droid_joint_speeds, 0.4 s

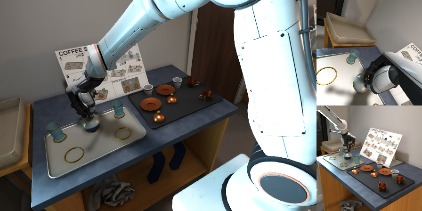R joints -25 21 105 14 20 -31, 630 313 893, 1 0 -100, 82 57 0, 5, tips 22 52 176, 34 78 177, 9 79 178, -15 61 79, -31 60 72. Torso joints 459. Base. Camera 20 311 1348, 69 -38 -62, -50 -87 -2

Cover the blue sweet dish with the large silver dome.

[0.00, 0.00, 0.00, 0.00, 0.00, 0.00, 0.84, 0.000, -0.020, 0.001, 0.000, 0.025, 0.000, 0.000, 0.025, 0.000, 0.002, -0.010, 0.012, 0.000, -0.006, 0.009, 0.000, 0.000, 0.000, 0.000]
